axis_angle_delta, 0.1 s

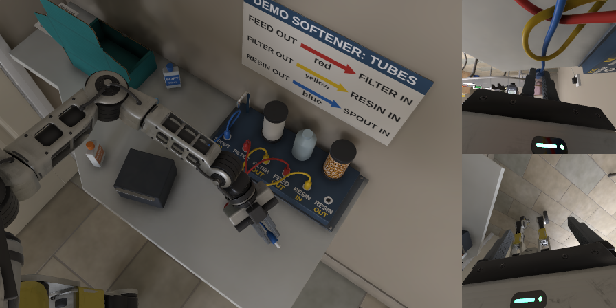R 371 -159 269, 0 0 -100, 0 -100 0, 110. L 554 160 61, 42 -56 -72, 88 44 17, 15. Base. Camera 427 -75 1005, 7 44 -90, 99 -16 0

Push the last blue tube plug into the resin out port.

right position: 0.0 0.0 0.0
left position: 1.7 0.6 1.7; rotation: 0.85 -0.38 -0.36 14.6; gripper: 0.0
base: 0.0 0.0 0.0
